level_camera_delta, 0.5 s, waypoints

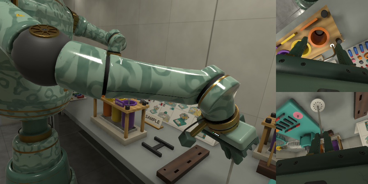R 250 242 360, 52 82 25, -44 0 90, 11. L -122 192 820, -9 100 1, 4 0 100, 77. Base. Camera 395, 2 26 96, 100 -7 0

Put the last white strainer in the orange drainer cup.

R465392542500471500496 L541437583500500500500 B500500500
